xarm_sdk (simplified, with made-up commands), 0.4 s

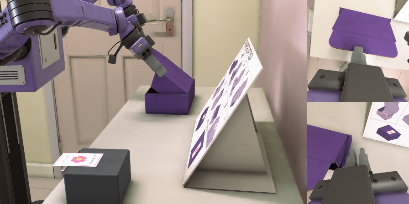R 531 -144 937, 65 1 -76, 24 -95 19, 12. L 472 36 986, 46 -5 -89, -12 -99 0, 0. Base. Camera 591 -1302 1198, -7 95 -30, 100 7 -3
right.set_servo_cartesian([530.7, -144.3, 937.1, 166.3, -38.2, 22.5])
right.set_gripper_position(105)
left.set_servo_cartesian([472.1, 36.3, 986.3, -179.8, -27.3, -7.0])
left.set_gripper_position(0)
base.move(0.0, 0.0, 0.0)

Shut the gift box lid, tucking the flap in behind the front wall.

right.set_servo_cartesian([594.5, -116.5, 925.4, 162.9, -25.9, 39.7])
right.set_gripper_position(21)
left.set_servo_cartesian([463.7, 38.0, 974.7, -179.8, -33.2, -7.0])
left.set_gripper_position(2)
